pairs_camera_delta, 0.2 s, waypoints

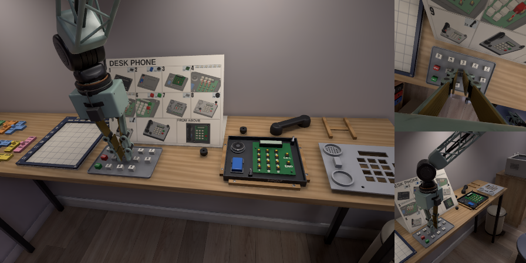R -241 70 743, 11 79 61, 99 -5 -11, 17. Camera 520, -11 -79 -61

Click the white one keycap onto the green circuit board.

position x=+4 y=-25 z=-20 rotation rx=+0.1 ry=+0.0 rz=+0.0 grip=-16
